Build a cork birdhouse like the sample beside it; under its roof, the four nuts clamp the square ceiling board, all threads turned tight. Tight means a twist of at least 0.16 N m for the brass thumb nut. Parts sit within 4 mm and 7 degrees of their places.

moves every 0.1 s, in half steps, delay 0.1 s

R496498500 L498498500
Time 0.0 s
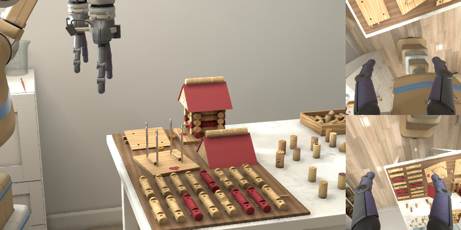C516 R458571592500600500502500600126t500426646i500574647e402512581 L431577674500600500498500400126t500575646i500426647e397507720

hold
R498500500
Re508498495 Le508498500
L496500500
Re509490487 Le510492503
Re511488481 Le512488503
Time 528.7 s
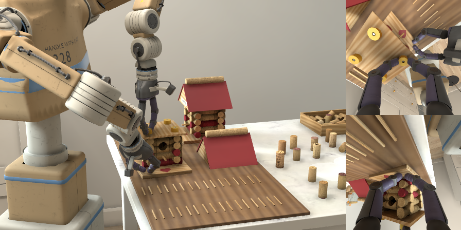C516 R479647636520575563405501530004t500490646i500510646e457569543 L480621649500600501441501419016t500516646i500484646e488510685

L500498502498612500500
L498498502500612500500
L498498502500614498500e498498498
L500498502500612500500
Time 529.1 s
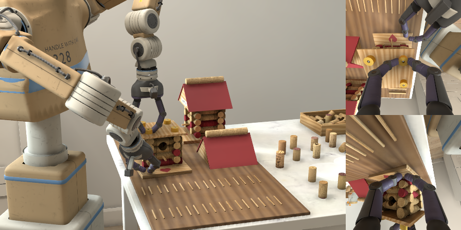C516 R479647636520575563405500530004t500489646i500510646e457569543 L481621649500600500401500489016t500516646i500484646e487508685

L500498502500604500500
L498498500500564500500
L498498500500524500500
Lt500489496i500515494
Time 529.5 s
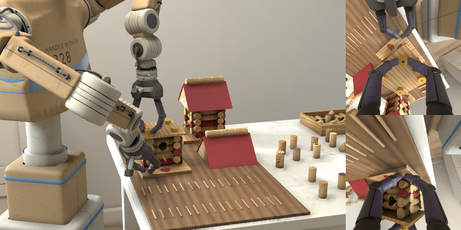C516 R479647636520575563405500530004t500489646i500510646e457569543 L481621649500600500407500538016t500516646i500484646e486507684

Lt500493498i500510497
Lt500495498i500506498
Lt500498499i500502499
L498498500498498500500t500501500i500499500
L498498500498496500500t500503500i500497500
L498498500500486500500t500504500i500496500
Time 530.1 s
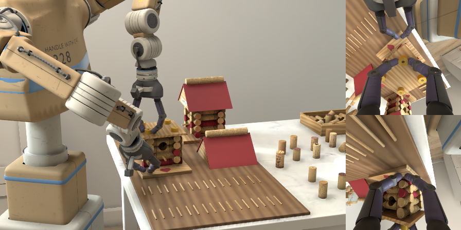C516 R479647636520575563405500530004t500489646i500510646e457569543 L481621649500600499407500536020t500518646i500482647e486507684

Ri500500501 L498498500500450500500
L498498500500412500500t500503500
L498498500500392500500i500498500e510512506
Rt500498502 L498498500500390500500
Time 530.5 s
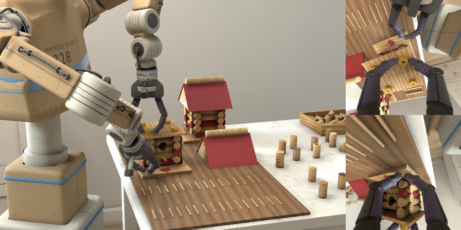C516 R479647636520575563405500530004t500489646i500509647e457569543 L481621648500600500402500482027t500522646i500478647e488509685

L498498502500390500500t500501500
Ri500501500 L498498502500390500500
L498498500500390500500
L498498500500390500500e507514505
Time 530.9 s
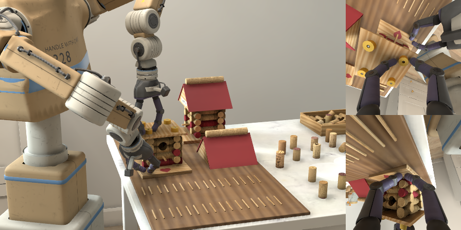C516 R479647636520575563405500530003t500490646i500510647e457569543 L481621649500600500446500416029t500523646i500478647e490513688

Rt500497501 L498498500500390500500
L498498502500388500500
L498498502500388500500
L498498500500388500500e507514505
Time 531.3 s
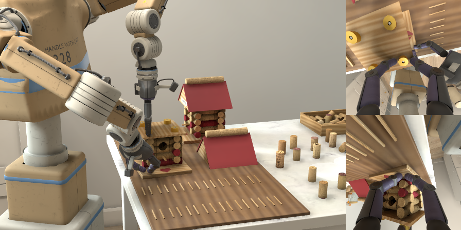C516 R479647636520575563405501530004t500490646i500510647e457569543 L481621649500600500524500403029t500523646i500477647e492516690

L498498500500388500500
L498498500500388500500
L498498500500388500500
L498498502500390500500e505514505
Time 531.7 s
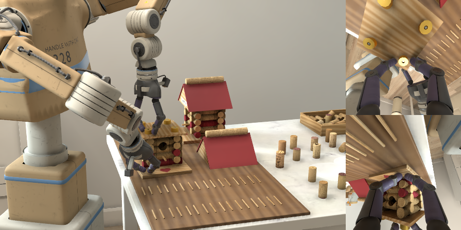C516 R479647636520575563405501530004t500490646i500510647e457569543 L481621648500600500587500451029t500523646i500477647e494519691

Rt500497501 L498498502500388500500
L498498500500392500500
L498498500500390502500
L498498502500388502500e505514505
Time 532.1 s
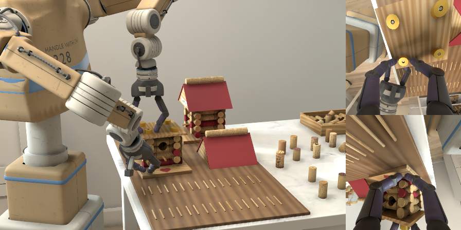C516 R479647636520575563405501530004t500489646i500510646e457569543 L481621649500600500595500530029t500523646i500477647e495523692

L498498500500388500500
L498498500500390500500
L498498500500388500500
L498498502500388500500
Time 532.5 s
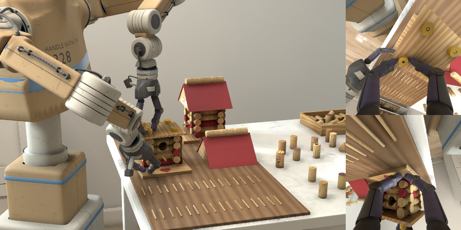C516 R479647636520575563405500530004t500489646i500510646e457569543 L481621649500600500542501591029t500523646i500477647e496526693

L498498500500392500500e503508503
L498498500500392500500
L498498500500390500500e497494497
L498498502500396500500
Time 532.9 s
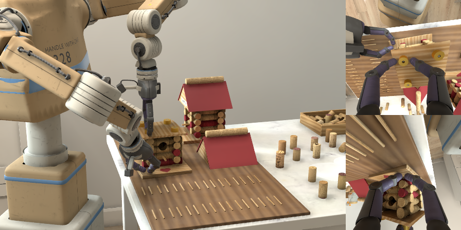C516 R479647636520575563405500530004t500489646i500510646e457569543 L481621648500600500463500593029t500523646i500477647e497527693

L498498502500436500500
L498498500500476500500
L498498500500496500500
hold
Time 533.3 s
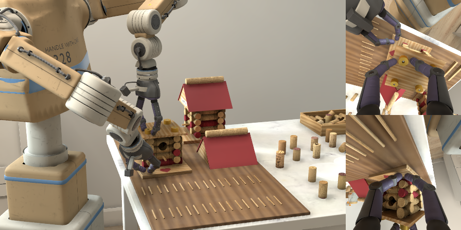C516 R479647636520575563405500530004t500489646i500510646e457569543 L481621649500600500438500578029t500523646i500477647e497527693

Lt500495500i500505500
hold
Lt500495500i500505500
Rt500497502 Lt500495500i500505500
L498498500500502500500t500498499i500503499
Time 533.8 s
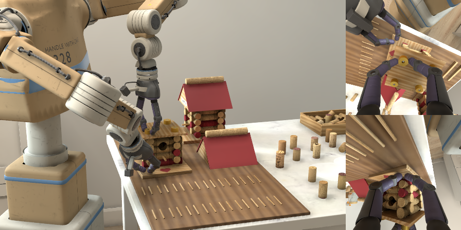C516 R479647636520575563405500530004t500489646i500510646e457569543 L481621649500600500438500579021t500519646i500481647e497527693

Lt500493497i500510496
L498498500500508500500t500489495i500517493
L498498500500546500500t500487495i500519492
L498496500500586500500t500487495e495482495
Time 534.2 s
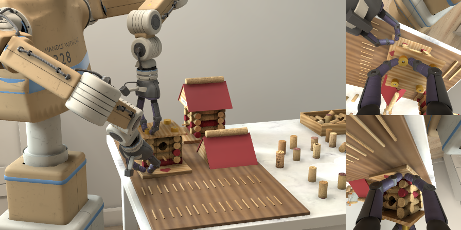C516 R479647636520575563405501530004t500490646i500510647e457569543 L481621649500600500444500583018t500517646i500483646e497527693

L498496500500606500500
L498496500500612500500
L498498500500614500500
L498496500500612500500e495484497
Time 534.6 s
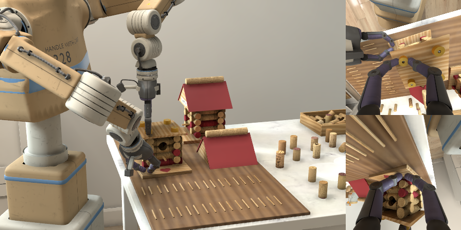C516 R479647636520575563405501530004t500490646i500510647e457569543 L481621648500600500518500598017t500517646i500484646e495524692

L498496500498610500500
L498498500500612500500
L498496500500612500500e492480493
L498496500500612500500
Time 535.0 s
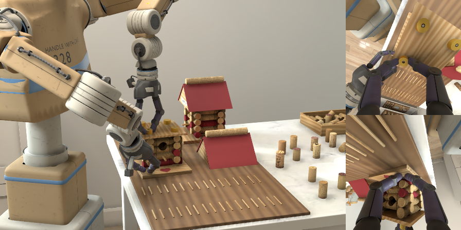C516 R479647636520575563405501530004t500490646i500510647e457569543 L481621648500600500584500555017t500517646i500484646e494520691

L498498500500614500500
L498498500500610500500
L498496502498610500500e490480494
Rt500496501 L498496502498612500500
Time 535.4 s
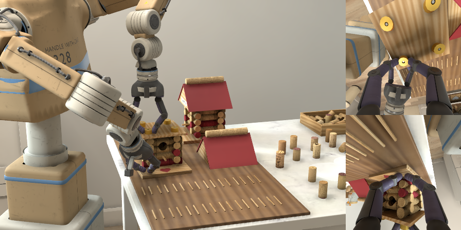C516 R479647636520575563405501530004t500490646i500510647e457569543 L481621648499600500597501475017t500517646i500484646e492517690

L498498500500612498500
L498498500500612498500
L498496500500612500500
Ri500501501 L498496500500612500500e490484492
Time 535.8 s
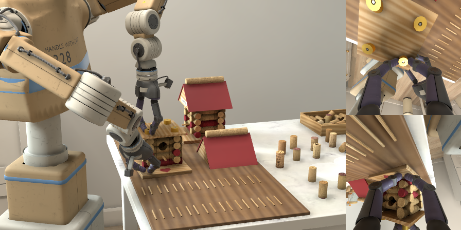C516 R479647636520575563405500530004t500489646i500510646e457569543 L481621649500600500549500413017t500517646i500484646e491514688

L498498500500614500500
Rt500497502 L498498500500612500500
L500496500500610500500e488482490
L498496500498612500500
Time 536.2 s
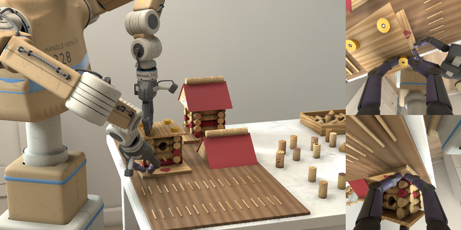C516 R479647636520575563405500530004t500489646i500510647e457569543 L481621648500600501468501405017t500517646i500484646e488510685

L498498500498612500500
L498498500500612500500e497496497
Rt500497501 L498496500500610500500
L498498500500612500500
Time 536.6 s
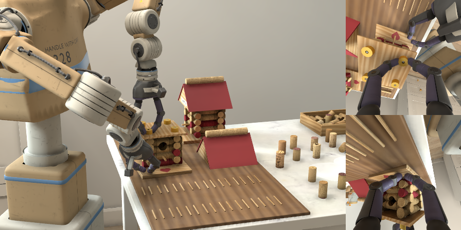C516 R479647636520575563405500530004t500489646i500510647e457569543 L481621648500600500409500458017t500517646i500484646e487509684

L498498500500612500500
Ri500502501 L498496500500604500500
L498496500500566500500
hold
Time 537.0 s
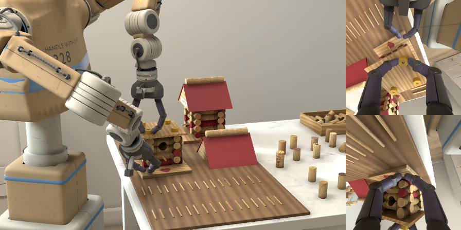C516 R479647636520575563405500530004t500489646i500510647e457569543 L481621648500600500405500533017t500517646i500484646e485507683

Rt500498502
hold
Lt500491497i500514495
L500498502t500497499i500505499
Rt500497501i500502500 Lt500501500i500499500
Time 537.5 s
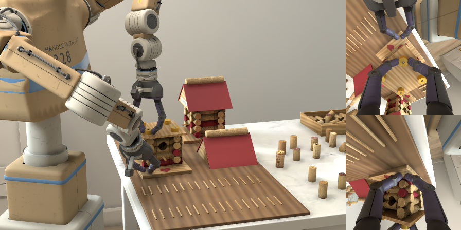C516 R479647636520575563405500530003t500490646i500510647e457569543 L481621648500600500407500537017t500517646i500483646e485507683

L498498502500496500500t500503500i500497500
L498498502500486500500t500504500i500496500
L498498502500450500500
L498498502500412500500
